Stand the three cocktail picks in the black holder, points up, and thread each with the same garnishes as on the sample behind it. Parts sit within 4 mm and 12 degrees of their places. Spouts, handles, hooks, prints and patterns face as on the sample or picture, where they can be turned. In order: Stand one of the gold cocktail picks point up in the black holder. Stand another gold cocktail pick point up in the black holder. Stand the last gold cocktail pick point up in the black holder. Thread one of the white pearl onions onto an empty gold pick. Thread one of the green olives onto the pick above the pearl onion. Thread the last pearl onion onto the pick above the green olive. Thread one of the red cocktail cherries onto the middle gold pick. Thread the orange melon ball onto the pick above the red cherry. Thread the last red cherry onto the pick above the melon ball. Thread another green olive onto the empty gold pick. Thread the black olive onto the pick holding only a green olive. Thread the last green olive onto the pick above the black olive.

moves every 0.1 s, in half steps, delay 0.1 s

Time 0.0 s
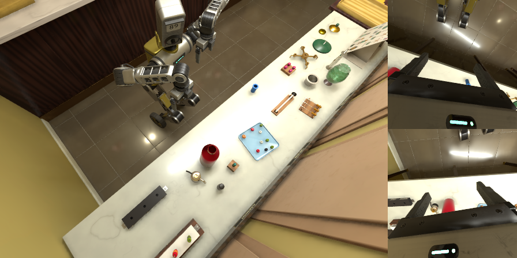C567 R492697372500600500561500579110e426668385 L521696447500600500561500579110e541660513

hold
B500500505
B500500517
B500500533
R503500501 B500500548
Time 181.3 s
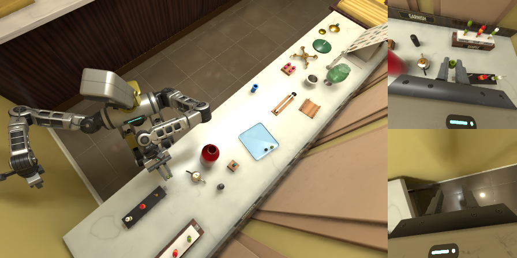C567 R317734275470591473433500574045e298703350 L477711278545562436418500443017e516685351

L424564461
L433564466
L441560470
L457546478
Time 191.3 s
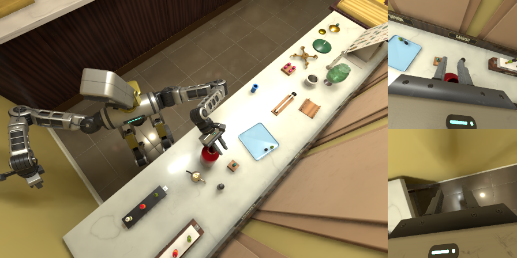C567 R317734275470591473433500574045e298703350 L547703311559563449434500425026e542703398

L602538535499480498500e505532541
L599546532499482498500
L596552531499486498500
L594558530499488498500
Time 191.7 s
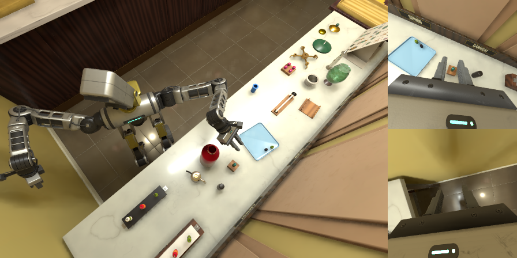C567 R317734275470591473433500574045e298703350 L566710317565562456444500417026e543709404

L590562527499490498500
L585566524
L584570522500496500500
L582572521
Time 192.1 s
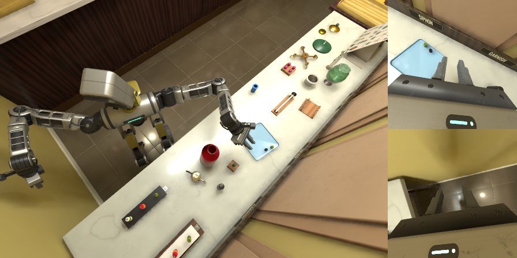C567 R317734275470591473433500574045e298703350 L586723323568562461450500413026e543716411

L579574520
L576574519
L571574517
L566572515
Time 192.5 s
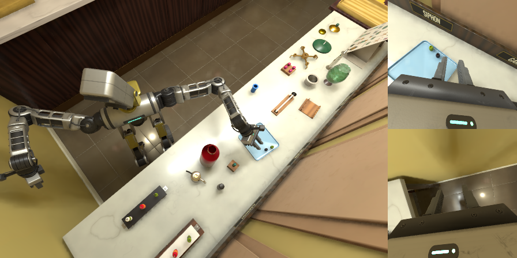C567 R317734275470591473433500574045e298703350 L603739327568562462451500413026e543721414

L562568514
L555560513
L540546508
L526530505
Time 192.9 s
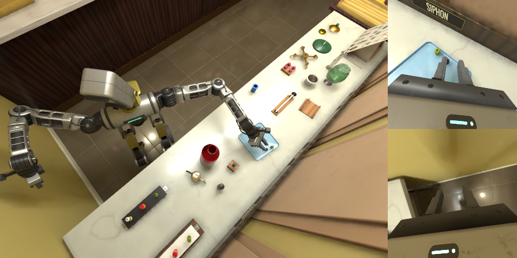C567 R317734275470591473433500574045e298703350 L618755330568562462451500413026e543723413

L512512502
hold
hold
hold
L500500500
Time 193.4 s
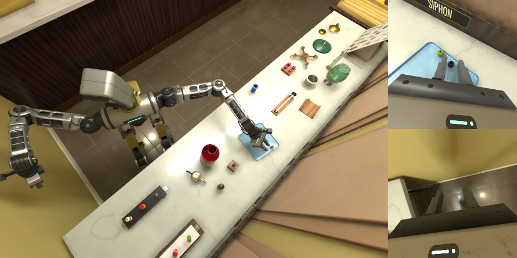C567 R317734275470591473433500574045e298703350 L620757330568562461451500413026e543723412

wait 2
L505508496
L509518494
L512528491e500494485
L512534493499500498500
L509528494
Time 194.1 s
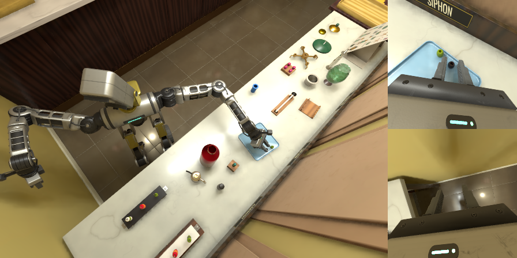C567 R317734275470591473433500574045e298702350 L622761329568562462451500413026e544722410

L502524499
L500512500
hold
hold
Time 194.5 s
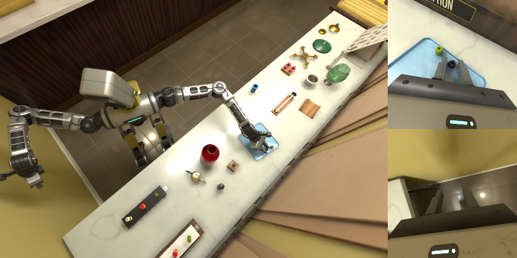C567 R317734275470591473433500574045e298702350 L623766329569561461451500413026e544723409

L500500500500500500489
hold
hold
hold
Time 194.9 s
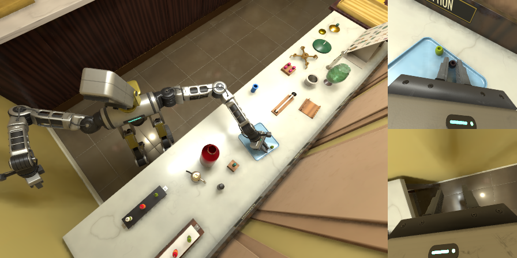C567 R317734275470591473433500574045e298702350 L623766329569561461451500413018e544723409

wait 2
L497488499
L490472497
L476448494
L461428490
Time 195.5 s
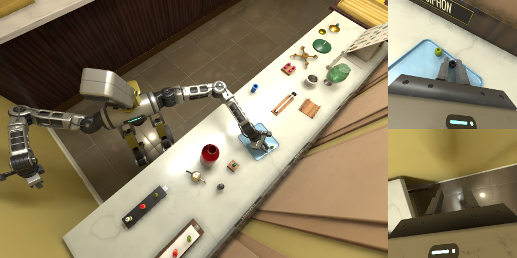C567 R317734275470591473433500574045e298702350 L621762328569561461451500413017e544722409

L447416485
L438412479
L433414477501502502500
L428416477501504502500
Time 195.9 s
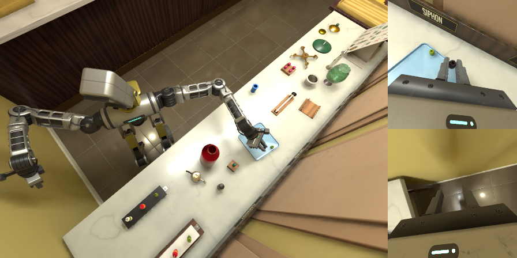C567 R317734275470591473433500574045e298702350 L608742324569561461450500413017e543720412

L425420474500506500500
L422424471500506500500e499474487
L418428468501508502500
L416430467501508502500
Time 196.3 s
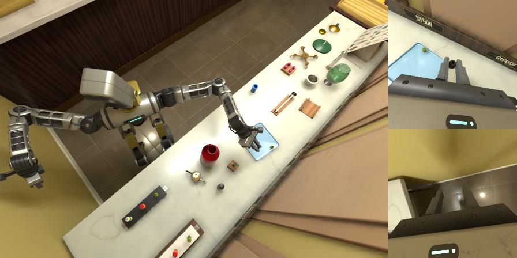C567 R317734275470591473433500574045e298703350 L591725319566562458446500416017e543715409

L412438464501508502500
L408444463500508500500
L405448462500510500500
L405454460500510500500
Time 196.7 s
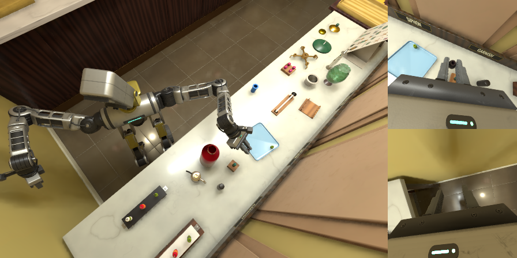C567 R317734275470591473433500574045e298703350 L574714312564562454442500419017e543711404

L401462457501510502500e491458456
L399468456501510502500e489456455
L399474456500512500500e485456452
L396480455500512500500e484462448
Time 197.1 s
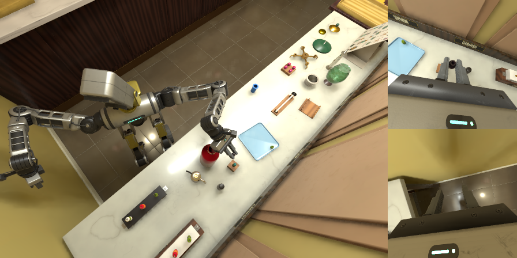C567 R317734275470591473433500574045e298703350 L553706303560562450436500423017e542702395

L396488455500512500500e482466445
L394492454500512500500e479466442
L396500455500512500500e474468439
L394506456500512500500e469470439
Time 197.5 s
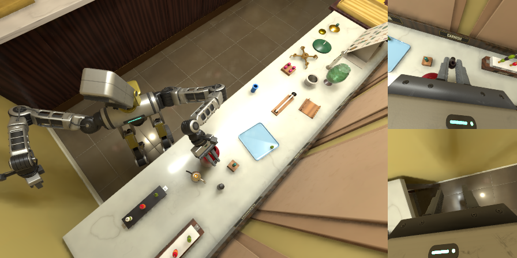C567 R317734275470591473433500574045e298702350 L527704293555562444429500430017e536693380

L396512455500512500500
L394516456500510500500
L397522457500510500500
L397526457498510501500
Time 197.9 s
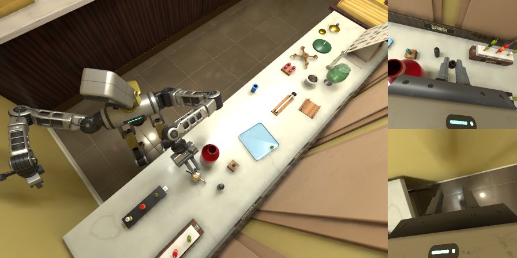C567 R317734275470591473433500574045e298703350 L508706285552562441424501435017e530689369

L399532458498510501500e451486436
L400538460500508500500
L402542464500508500500
L402546466500508500500
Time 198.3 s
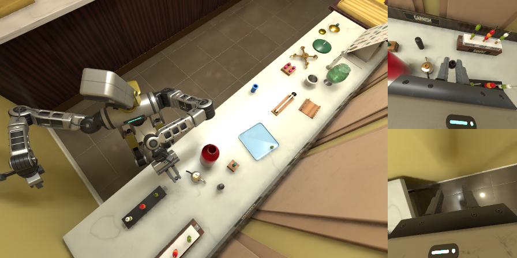C567 R317734275470591473433500574045e298703350 L486713277548562437420500440017e520686355

L405550467
L408552470500504500500
L416550473
L428546477
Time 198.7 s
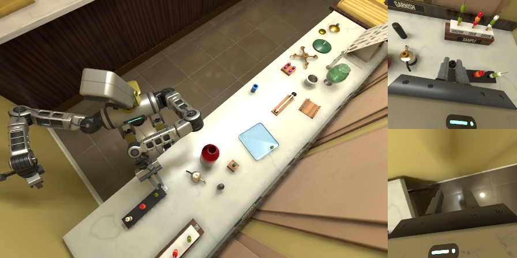C567 R317734275470591473433500574045e298703350 L466724270546562436418500443017e506688341

L448536484
L468522489
L485510495
hold
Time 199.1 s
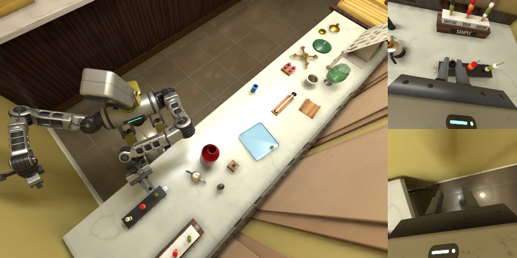C567 R317734275470591473433500574045e298703350 L456731267545561436418500443017e496691334

hold
hold
hold
L511500485
L521502472e505500502
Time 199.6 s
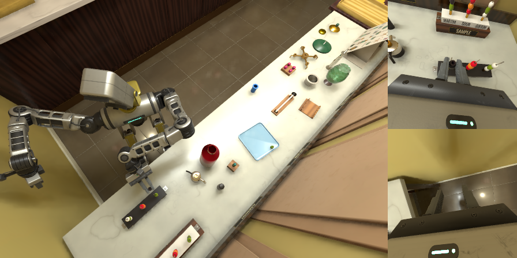C567 R317734275470591473433500574045e298703350 L456731266545561435418500443017e496691334

L523506471
L516504481
L508506488
L504506494
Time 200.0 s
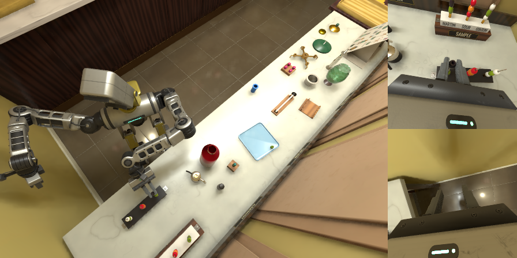C567 R317734275470591473433500574045e298703350 L460732261545562435418500443017e497692334

L499508498
L500508500
L500510500
L500512500
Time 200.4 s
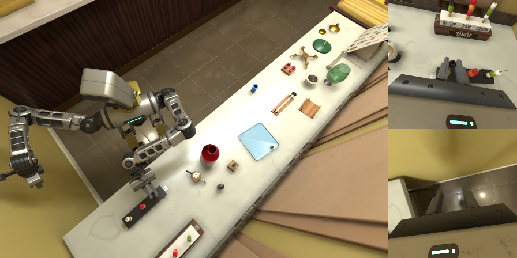C567 R317734275470591473433500574045e298703350 L460733261545561435418500443017e497693333

L498512501
L500514500
hold
hold
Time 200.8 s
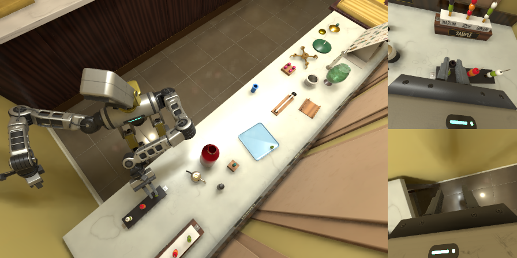C567 R317734275470591472433500574045e298703350 L460735261545561435418500443017e497693333

L500510500
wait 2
L500506500
L500504500503500501510
hold
L502498499497500499500
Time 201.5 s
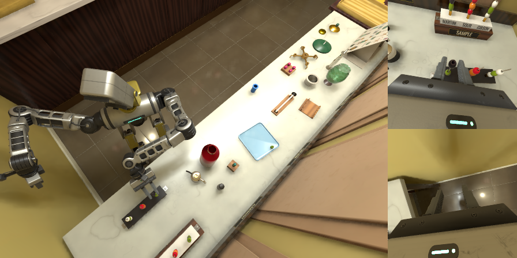C567 R317734275470591473433500574045e298703350 L460735261545561435418500443027e497693333

L501492497489500494500
L501488497480500487500
L501482497467500477500
L503476497457500468500
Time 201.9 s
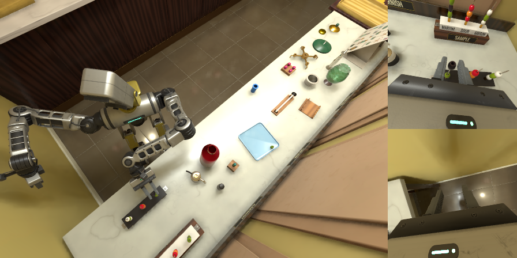C567 R317734275470591473433500574045e298703350 L461733260551547427418500443027e495692333

L501474497452500465500e461486494
L498474501452500465500e447474497
L497478503461500472500e449478497
L499486503473500481481e464492495
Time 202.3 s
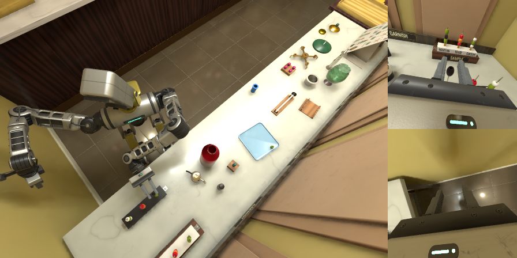C567 R317734275470591473433500574045e298703350 L460728260557511418418500443027e488689333

L500494500486500491500
hold
hold
hold
L500508500
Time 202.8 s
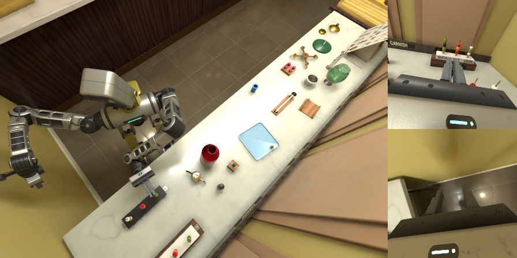C567 R317734275470591473433500574045e298703350 L460727260557500418418500443006e484688332

L500514500
L500518500
L502520499
L502532499
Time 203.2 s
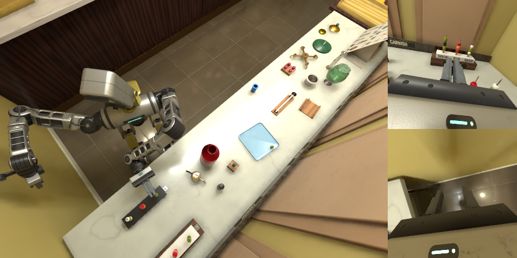C567 R317734275470591473433500574045e298703350 L460728260557499418418499443006e483689331

L500546500
L500550500504500500500
L500542500
L500530500
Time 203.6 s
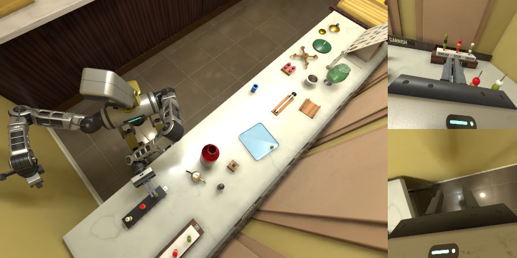C567 R317734275470591472433500574045e298703350 L460734260557498418418499443006e482693329

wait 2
L502516499
L502518499
L502524499
L500532500
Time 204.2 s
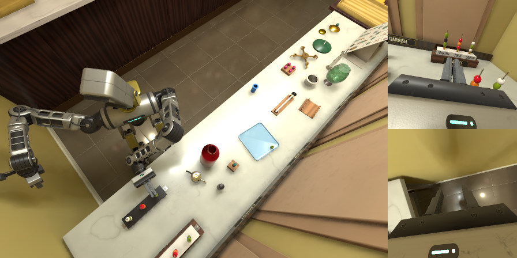C567 R317734275470591472433500574045e298703350 L460735260557498418418499443006e482694328

L500546500
L500554500
L500552500
L500542500
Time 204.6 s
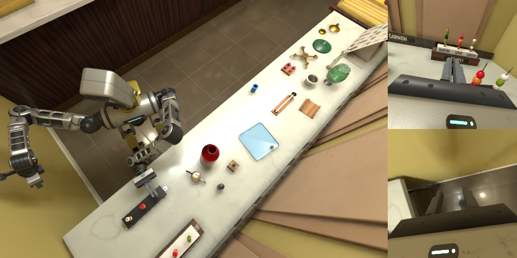C567 R317734275470591472433500574045e298703350 L460741260557498418418499443006e481697327

hold
hold
L502518499
hold
hold
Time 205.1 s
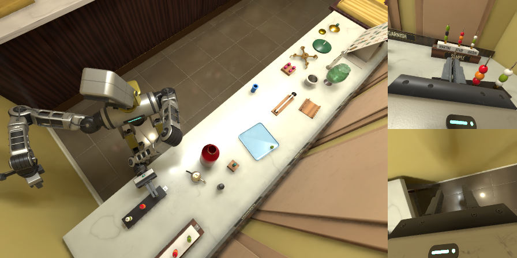C567 R317734275470591472433500574045e298703350 L460744260557497418418499443006e481699326

L500508500
L500500500505500502508
L500498500
hold
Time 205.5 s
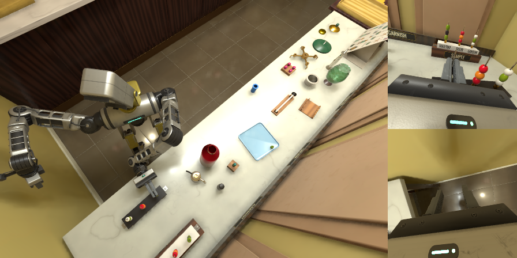C567 R317734275470591473433500574045e298703350 L460744260557499418418500443006e481699326

hold
hold
hold
hold
L493500509503500501500
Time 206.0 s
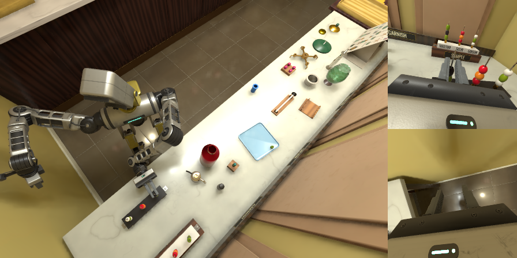C567 R317734275470591473433500574045e298703350 L460744261557500418418500443014e481699326

L485496521506500504500
L474492536516500513500e504474511
L468486545528500521500e506458519
L470486544538500526500e515452526
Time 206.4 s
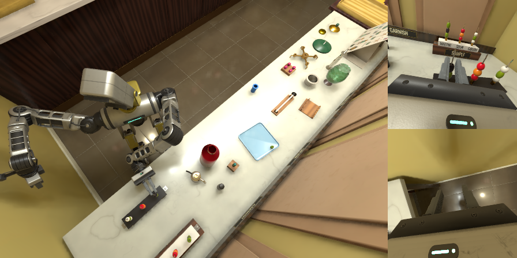C567 R317734275470591473433500574045e298703350 L456743266557511418418500443014e482694329

L474490538544500530513e529464525
L482488535545500532500
L492482533540500529500
L513472533533500523500
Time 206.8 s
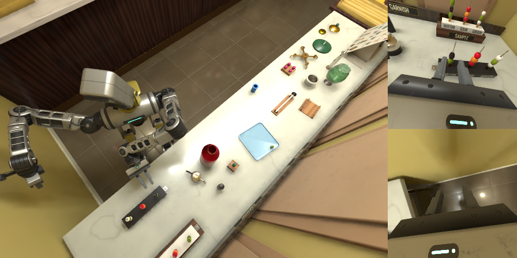C567 R317734275470591473433500574045e298703350 L452740274552542426418500443027e487689332

L536460535524500516500
L562448536512500508500
L579442535
L589440534
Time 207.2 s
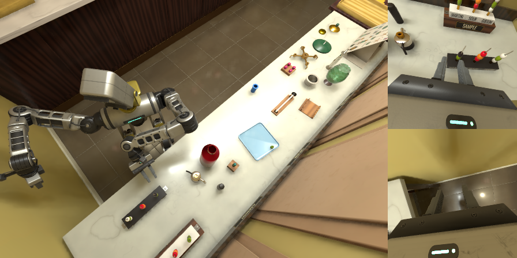C567 R317734275470591473433500574045e298703350 L459732281545561435418500443027e501685340

L593440534
L595442533
L595444533e566500586
L594448531e560506586
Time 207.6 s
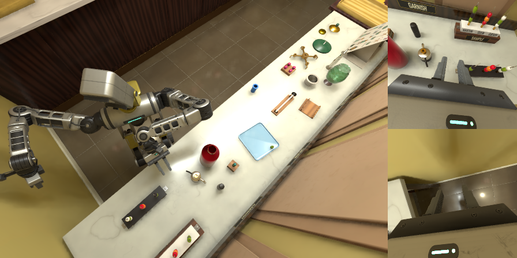C567 R317734275470591473433500574045e298703350 L478719288545561435418500443027e518683356

L597450533e557516583
L601454531500498500500e551524581
L603460532500496500500e544528577
L605466531500494500500e537532571
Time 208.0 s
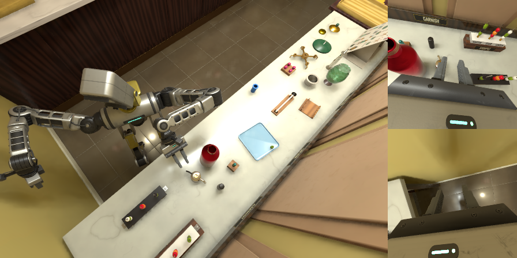C567 R317734275470591473433500574045e298703350 L499709295545561435418500443027e531686374

L607470531500494500500e530534565
L609478530500492500500e526536561
L611484531500490500500e520534557
L611492531500488500500
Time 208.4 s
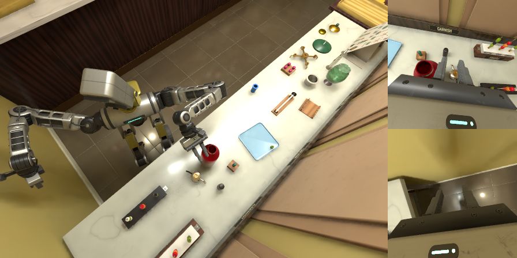C567 R317734275470591473433500574045e298703350 L522702301547562437420499439027e538694389

L611500531500488500500
L611510531502488499500
L611516531500488500500
L609524530500490500500
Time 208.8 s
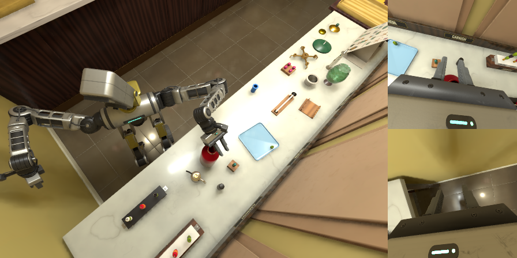C567 R317734275470591473433500574045e298703350 L546702308552562442426500433027e541702399

L607532531499490498500
L604540530499490498500
L602544530499490498500
L598550530500490500500
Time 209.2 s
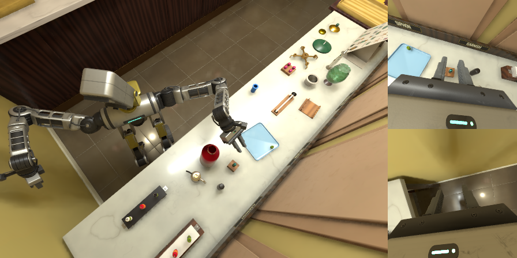C567 R317734275470591473433500574045e298703350 L569708314557562446431500428027e543711406

L596556531500492500500
L594560530500494500500
L591564528499496498500
L586566528499496498500
